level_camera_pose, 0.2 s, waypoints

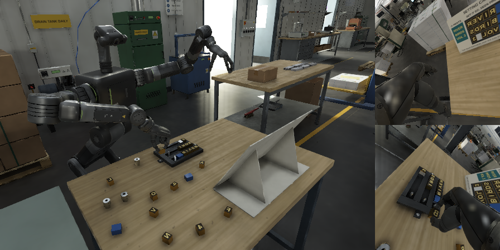R -137 525 882, -1 100 0, 86 1 51, 12, tips 15 27 124, 15 62 125, 7 45 62, -10 42 56, -22 42 51. L 172 256 1258, 0 100 0, -88 0 48, 96, tips 15 12 123, 21 -106 124, 4 -106 125, -13 -107 122, -28 -104 102. Base. Camera 612, -2 42 91, 100 4 0
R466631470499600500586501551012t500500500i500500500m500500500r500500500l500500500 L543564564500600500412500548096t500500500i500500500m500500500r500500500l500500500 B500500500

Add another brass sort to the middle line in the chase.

R468631474499600500596501529000t501514496i502486496r501500500l501499501 L543564565500600500412500547096 B501500500
